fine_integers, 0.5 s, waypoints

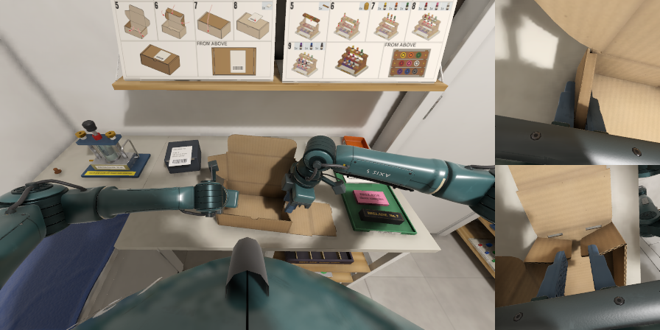R 408 -123 71, 2 16 -99, -100 10 -1, 29. L 459 76 29, 56 -5 -83, -12 -99 -2, 9. Base. Head 0 46. Camera 108 -1 545, 70 0 -72, 0 -100 0
40778,-12277,7093,-20266,22301,1551,2864,45927,7598,2877,29860,-1901,9149,872,0,0,0,-7,8013

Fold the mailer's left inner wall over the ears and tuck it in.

40752,-12361,5469,-20292,22429,1341,2901,46285,8152,2500,29505,-1698,9378,2373,-12,3,5,-23,8009
